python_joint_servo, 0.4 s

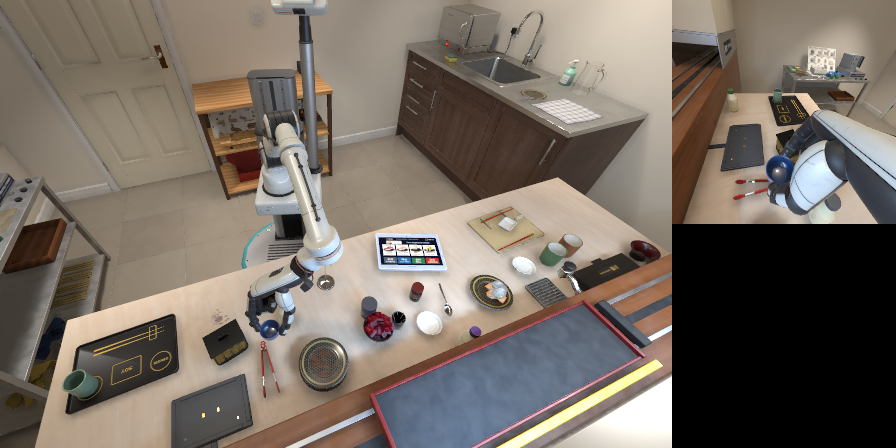R joints -17 41 71 -73 87 119, 795 28 195, 44 -10 -89, -21 -98 0, 30, tips 21 30 176, 21 99 179, 9 64 89, -14 61 80, -31 60 72. Torso joints 423. Base. Camera 1175 189 985, -70 4 -72, 6 100 0
arm.servo_j([-0.290, 0.712, 1.241, -1.271, 1.517, 2.079])
arm.gripper.move(0.030)
arm.move_thumb(0.021, 0.030, 0.176)
arm.move_index(0.021, 0.099, 0.179)
arm.move_middle(0.009, 0.064, 0.089)
arm.move_ring(-0.014, 0.061, 0.080)
arm.move_little(-0.031, 0.060, 0.072)
torso.move(0.423)
base.move(0.000, 0.000, 0.000)

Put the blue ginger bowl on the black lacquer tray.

arm.servo_j([-0.293, 0.715, 1.240, -1.276, 1.522, 2.082])
arm.gripper.move(0.015)
arm.move_thumb(0.021, 0.043, 0.174)
arm.move_index(0.023, 0.086, 0.176)
arm.move_middle(0.010, 0.064, 0.089)
arm.move_ring(-0.015, 0.061, 0.079)
arm.move_little(-0.030, 0.059, 0.073)
base.move(-0.001, -0.035, -0.054)
